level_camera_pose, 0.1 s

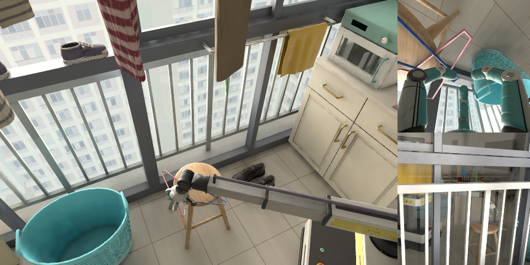R -129 1258 719, -28 96 8, -87 -22 -43, 31, tips 0 -23 133, 20 12 133, -20 12 133. Camera 1768, 0 72 70, 100 0 0
R468815430472596508413478457031t500500500i500500500m500500500

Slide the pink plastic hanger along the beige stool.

R468817430488599503410491458032
